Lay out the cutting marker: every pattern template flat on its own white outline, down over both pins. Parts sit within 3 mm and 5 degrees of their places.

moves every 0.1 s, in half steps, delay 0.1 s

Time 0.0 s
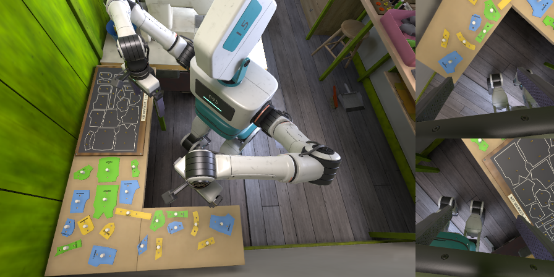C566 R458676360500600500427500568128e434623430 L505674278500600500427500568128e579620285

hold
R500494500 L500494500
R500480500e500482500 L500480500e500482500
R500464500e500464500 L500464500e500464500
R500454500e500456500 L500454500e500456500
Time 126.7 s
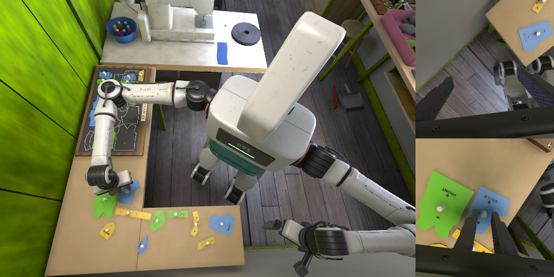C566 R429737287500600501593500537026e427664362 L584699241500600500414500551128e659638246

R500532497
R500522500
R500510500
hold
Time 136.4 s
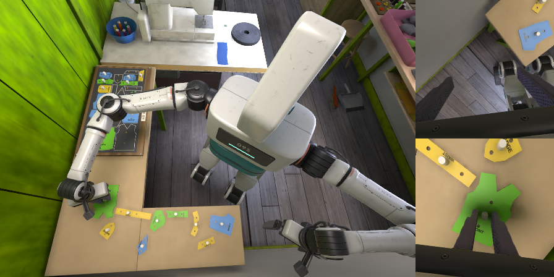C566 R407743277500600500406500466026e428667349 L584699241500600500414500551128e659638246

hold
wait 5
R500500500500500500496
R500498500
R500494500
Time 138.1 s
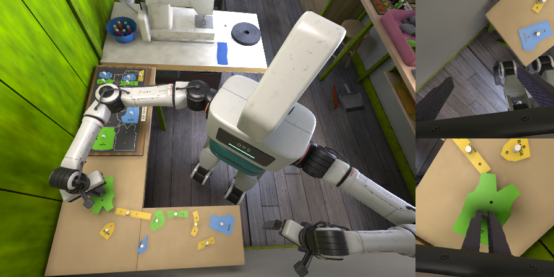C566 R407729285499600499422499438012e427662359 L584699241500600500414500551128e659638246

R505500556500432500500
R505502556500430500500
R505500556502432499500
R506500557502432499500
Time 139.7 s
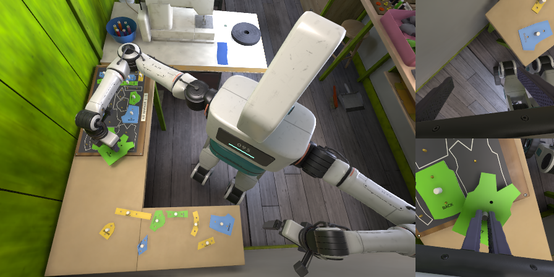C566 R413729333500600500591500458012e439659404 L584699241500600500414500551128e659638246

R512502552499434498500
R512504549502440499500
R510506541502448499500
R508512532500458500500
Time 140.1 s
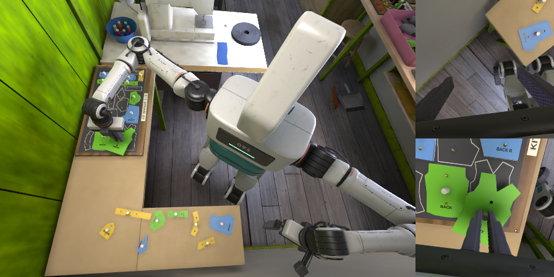C566 R416729345500600500600500506012e447659413 L584699241500600500414500551128e659638246

R508516525500468500500
R504516517500480500500
R503516510500488500500
R501516504500494500500
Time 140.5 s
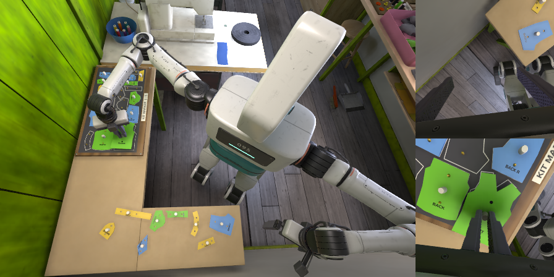C566 R417732351500600500595500531012e451658417 L584699241500600500414500551128e659638246

R500510503
R500504500500498500500
R500500500
hold
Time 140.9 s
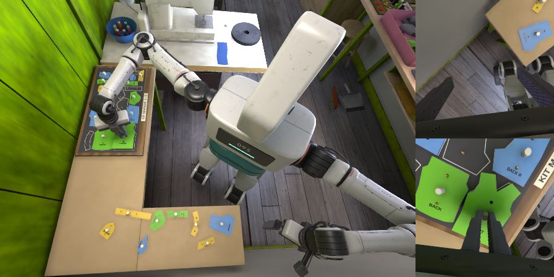C566 R418735351500600500594500534012e451658418 L584699241500600500414500551128e659638246

hold
R500506500
R500512500
R500514500
R500514500e497510500
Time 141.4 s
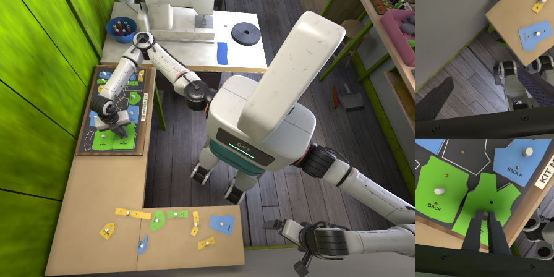C566 R418736351500600500594500534012e451658418 L584699241500600500414500551128e659638246

R500514500e500510500
R499512498e499500498
hold
hold
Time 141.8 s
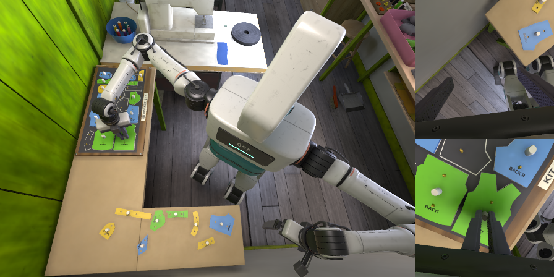C566 R417739351500600500594500534012e451659417 L584699241500600500414500551128e659638246

R500500500
hold
R500500500500500500514
hold
hold
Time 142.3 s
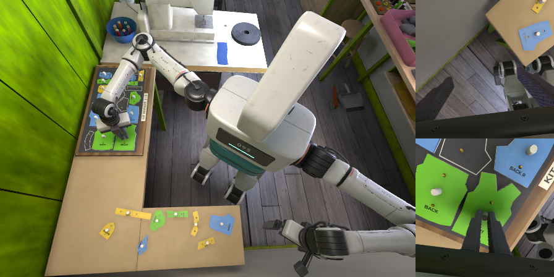C566 R417739351500600500594500534016e450659417 L584699241500600500414500551128e659638246

hold
hold
R500496500
R500492500
R502478490500502500500
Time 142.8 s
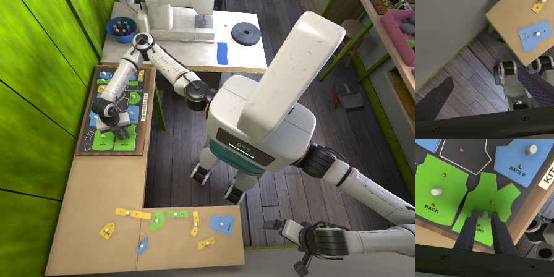C566 R417739351500600500594500534027e451659417 L584699241500600500414500551128e659638246

R505466478500504500500
R509468454500508500500
R514478429500514500500
R517486408500518500500
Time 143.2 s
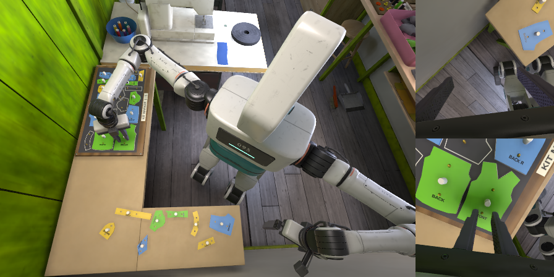C566 R419733344500600500596500530027e448659415 L584699241500600500414500551128e659638246

R520490395500520500500
R521494390500522500500
R521498390500522500500
R521500390500522500500
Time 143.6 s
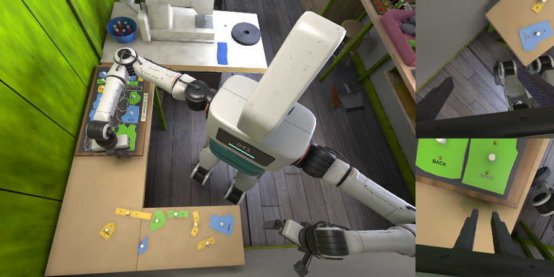C566 R423731321500600500599500514027e436660397 L584699241500600500414500551128e659638246

R522502388500522500500e465502394
R522500388498522501500e473496395
R519500388498522501500e484502396
R519500388497522500500e492504393
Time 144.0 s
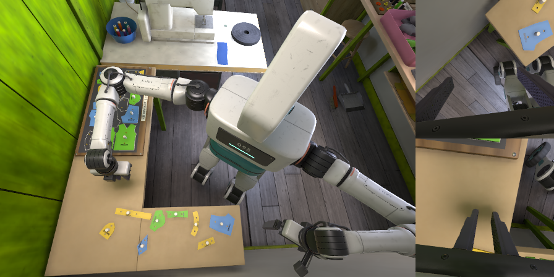C566 R428731296500600501600500497027e428661374 L584699241500600500414500551128e659638246

R522502391497520500500
R520504401498518501500
R517510414498518501500
R512520433498514501500
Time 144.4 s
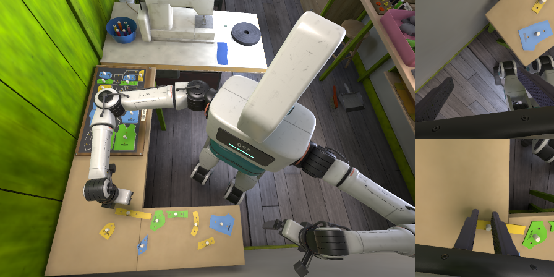C566 R433732273500600501598500482027e428662350 L584699241500600500414500551128e659638246

R509528451498508501500
R504534471498506501500
R503536485
R501534494
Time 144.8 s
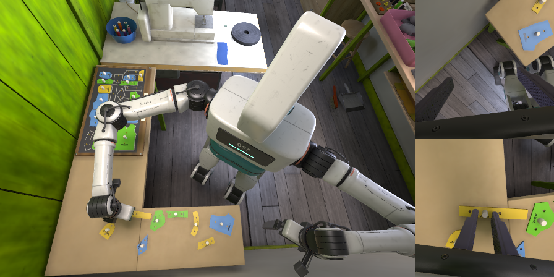C566 R434738264500600501597500475027e430665339 L584699241500600500414500551128e659638246

R499528498499500498500
R500516500
hold
hold
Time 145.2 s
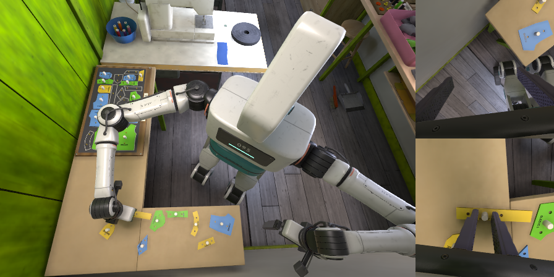C566 R434743263501600500597499475027e431667338 L584699241500600500414500551128e659638246

R500500500
R500500500500500500483
hold
R500500500
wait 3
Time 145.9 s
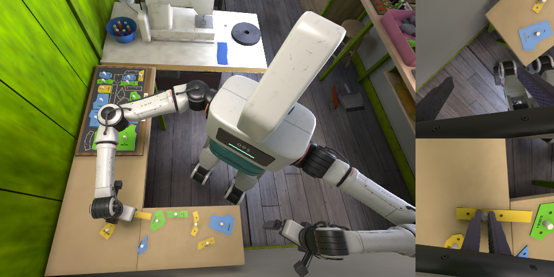C566 R434743263500600500597500475013e431667338 L584699241500600500414500551128e659638246

hold
R500498500500500500496
R500490500
R497470503500498500500
R492452509500496500500
R482446525500490500500
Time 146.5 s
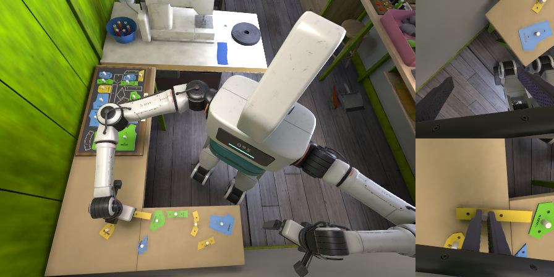C566 R434740263500600500597500476012e430666338 L584699241500600500414500551128e659638246

R469452544500484500500
R455466565500474500500
R445482584502468499500
R439492599502462499500
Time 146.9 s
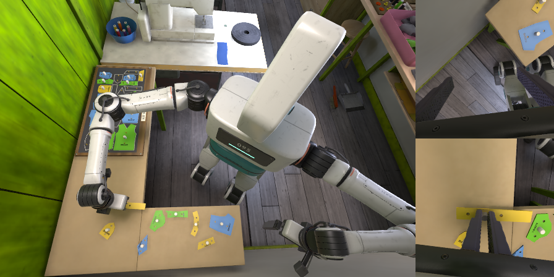C566 R426730275500600499600500492012e427662353 L584699241500600500414500551128e659638246

R437498609501460502500
R439500612501458502500
R444500614502458499500
R446500617502458499500
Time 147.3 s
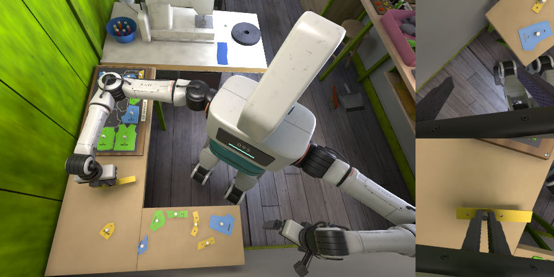C566 R414729296500600499598500518012e427662370 L584699241500600500414500551128e659638246

R449500617501458502500
R453500619501458502500
R457500621502458499500
R463500621502458499500
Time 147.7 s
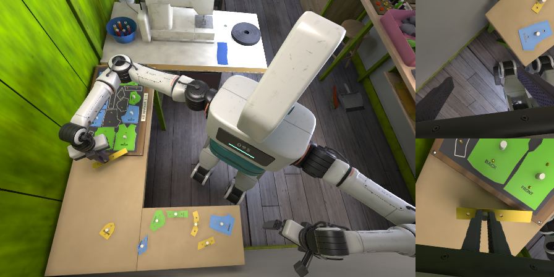C566 R403729322500600500588500548012e433661391 L584699241500600500414500551128e659638246

R467500623501456502500
R470500624501456502500e544498570
R474500625502458499500e545502564
R479500626502458499500e547502557
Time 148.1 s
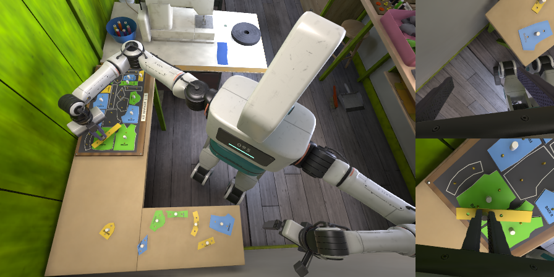C566 R395729349500600500568500574012e442659408 L584699241500600500414500551128e659638246

R482500626501458502500e549500553
R486500628501458502500
R489500625502458499500
R494502616503460500500
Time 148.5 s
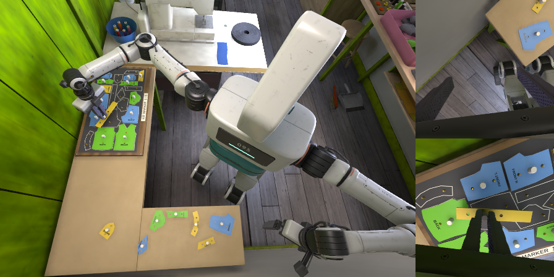C566 R391729377500600499541501591012e453659420 L584699241500600500414500551128e659638246

R498506605501464502500e536502528
R500510585501470502500e531504521
R501514567500478500500e519504513
R501516548502484499500
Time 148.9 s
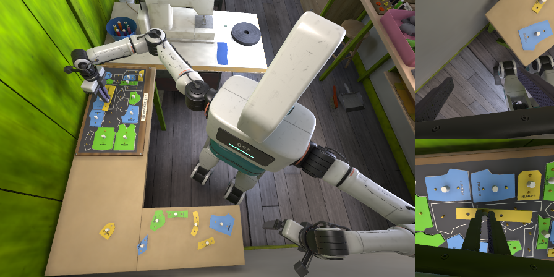C566 R391730400500600500516500599012e461659426 L584699241500600500414500551128e659638246

R503518532503490500500
R500516516501494502500
R501512507
R500506503
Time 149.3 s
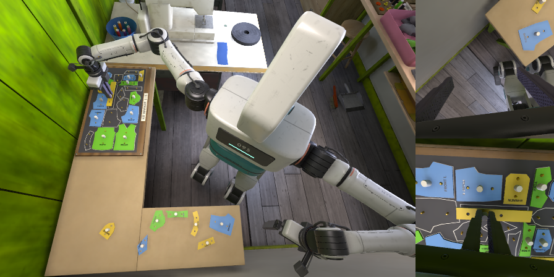C566 R391734408500600500507500600012e463660427 L584699241500600500414500551128e659638246

R500502500
hold
hold
R500506500
R500512500500498500500
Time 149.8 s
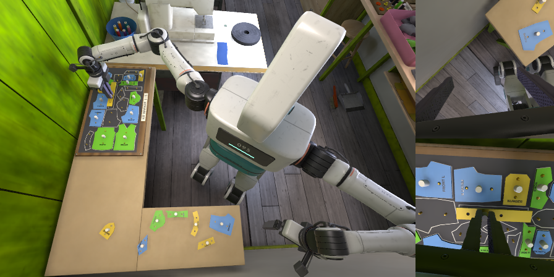C566 R391735408500600500507500600012e463660427 L584699241500600500414500551128e659638246

R500514500
R500514500
R500514500
R500512500
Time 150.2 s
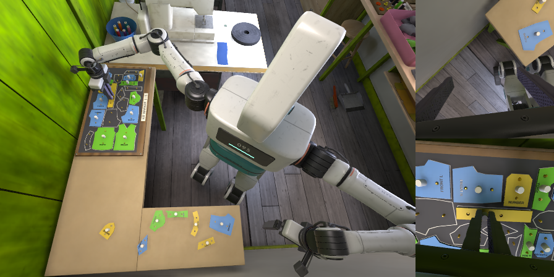C566 R391738409500600500506500600012e463660427 L584699241500600500414500551128e659638246

hold
hold
hold
R500500500500500500514
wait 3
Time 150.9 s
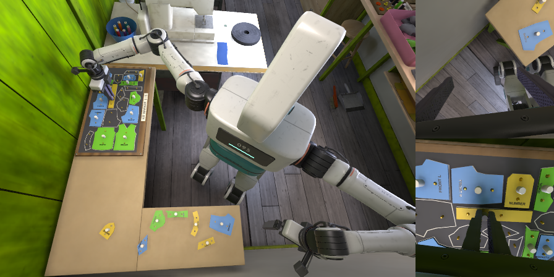C566 R391739409500600500506500600012e463660427 L584699241500600500414500551128e659638246

hold
hold
hold
R499496498
R501484494
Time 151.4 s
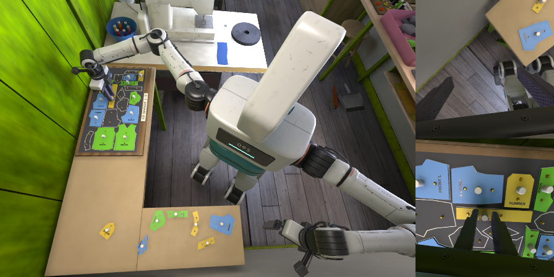C566 R391739409500600500506500600026e463660427 L584699241500600500414500551128e659638246

R503470485
R506468464e497500500
R510474437e492502494
R513480412e483498488
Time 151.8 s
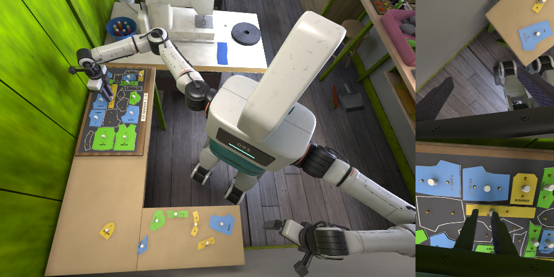C566 R392733403499600500506500600026e463660427 L584699241500600500414500551128e659638246

R515488392e471500480
R517494382
R519498378
R519498378
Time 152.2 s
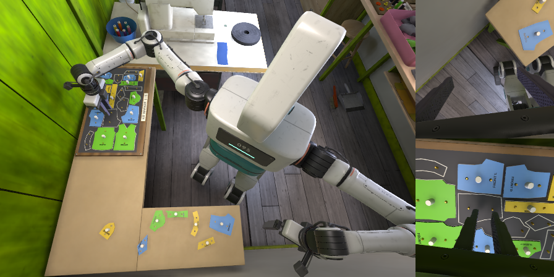C566 R395731379499600501506499600026e457660423 L584699241500600500414500551128e659638246

R519500378
R519500378
R519500381
R519500381
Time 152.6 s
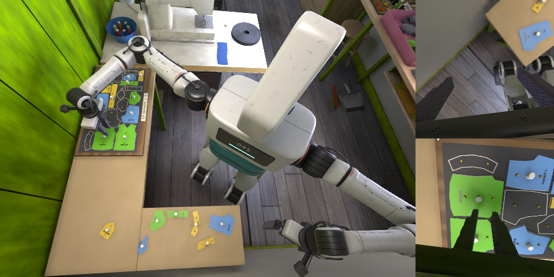C566 R400731349500600501506499600026e443659409 L584699241500600500414500551128e659638246

R517500379
R517500379
R517500379
R519500381e462502404 Le500500500
